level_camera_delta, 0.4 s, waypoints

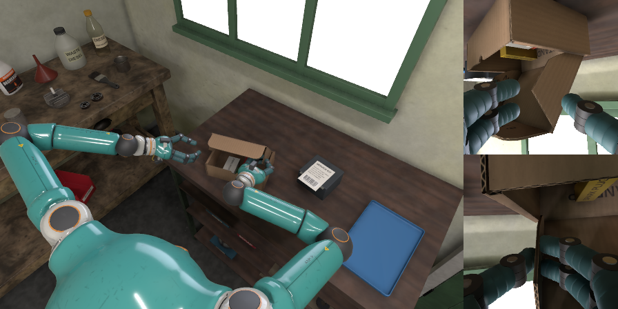R 82 802 668, 43 37 82, -88 -1 47, 0, tips 0 -9 144, 12 5 146, -12 5 145. L -166 778 712, 86 42 29, -27 -11 96, 36, tips 0 27 146, 12 -26 147, -12 -26 147. Base. Camera 1735, -3 75 66, 100 4 0

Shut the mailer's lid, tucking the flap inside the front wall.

R500501500499500500501t500519489i500482490m500488495 L505484505508513508504t500502500i500498500m500498500 B500500500
